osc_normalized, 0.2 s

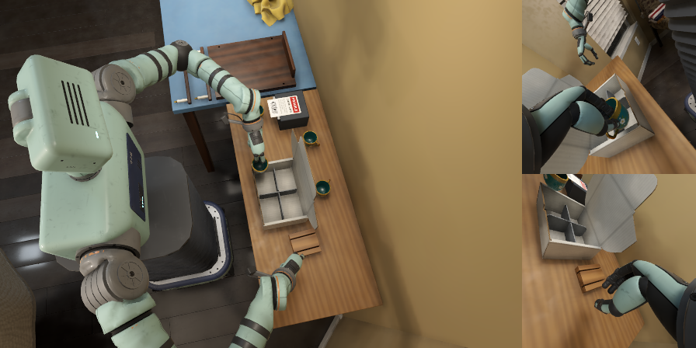R 439 -250 134, 0 0 -100, 82 58 0, 21, tips 13 22 104, 18 56 105, 3 56 105. L 406 108 138, 0 -7 -100, -19 98 -7, 0, tips 13 -34 104, 18 -46 106, 3 -46 105. Base. Camera 340 -316 1127, 7 34 -94, 98 -19 0

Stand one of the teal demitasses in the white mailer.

[0.000, 0.000, 0.000, 0.000, 0.000, 0.000, 0.47, 0.000, 0.000, 0.000, 0.000, 0.000, 0.000, 0.000, 0.000, 0.000, 0.026, -0.305, -0.004, 0.033, 0.002, -0.002, 1.00, 0.000, 0.000, 0.000, 0.000, 0.000, 0.000, 0.000, 0.000, 0.000, 0.000, 0.000, 0.000]
